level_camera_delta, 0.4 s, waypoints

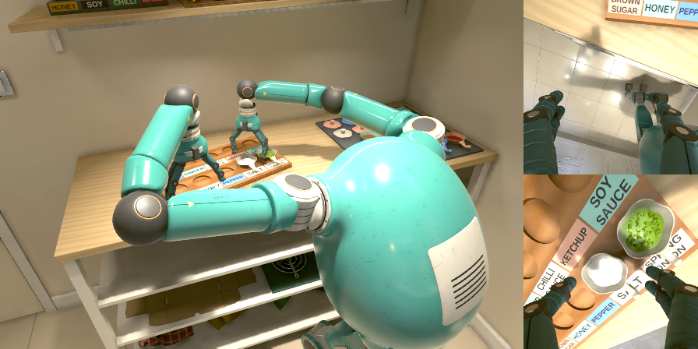R -73 648 1125, -3 100 -7, 97 1 -26, 98, tips 0 -58 146, 12 57 147, -12 57 147. L -190 522 736, -1 100 0, 82 0 57, 126, tips 0 75 145, 12 -74 147, -12 -74 147. Base. Camera 1578, -2 56 83, 100 4 0

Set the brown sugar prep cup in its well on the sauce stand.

R655489551501503498501t500500500i500501500m500501500 L501500500
